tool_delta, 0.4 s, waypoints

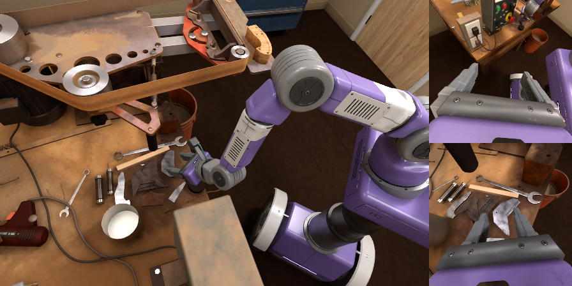R -25 744 369, -61 67 42, 57 0 82, 55. L 513 456 -124, -66 67 35, 47 0 88, 94. Camera 1567, 11 85 52, 99 -13 0

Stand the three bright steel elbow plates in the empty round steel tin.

R461494555500500500495 L500500500
